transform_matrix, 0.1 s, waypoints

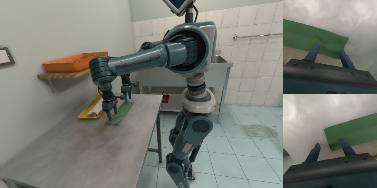R 465 -90 854, 1 7 -100, 4 100 7, 66. L 474 150 858, 1 -5 -100, 2 100 -5, 66. Base. Camera 55 773 1330, 29 -86 -42, -96 -27 -10
right matrix: -0.999 0.044 0.011 0.465 0.045 0.997 0.070 -0.090 -0.008 0.071 -0.997 0.854; gripper: 0.066
left matrix: -1.000 0.021 0.005 0.474 0.020 0.998 -0.052 0.150 -0.006 -0.052 -0.999 0.858; gripper: 0.066
base: 0.000 0.000 0.000

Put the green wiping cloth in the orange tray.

right matrix: -0.999 0.043 0.012 0.466 0.043 0.997 0.068 -0.070 -0.009 0.069 -0.998 0.862
left matrix: -1.000 0.017 0.002 0.473 0.017 0.998 -0.053 0.166 -0.003 -0.053 -0.999 0.865
